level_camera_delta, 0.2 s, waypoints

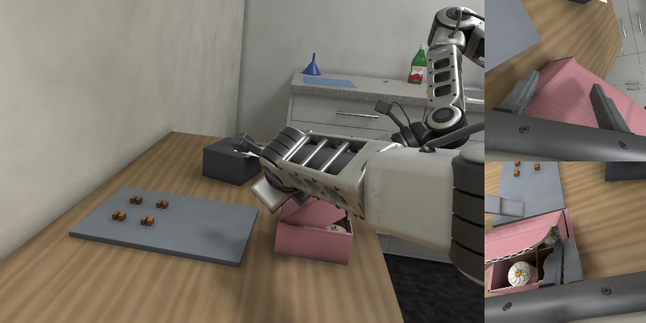R 206 275 686, -80 59 14, 19 2 98, 1. L 102 280 630, 14 58 80, 70 -63 33, 69. Base. Camera 374, 3 35 94, 100 -7 0

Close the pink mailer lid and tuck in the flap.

R499500500500500500501 L507508506500500500500 B500500500
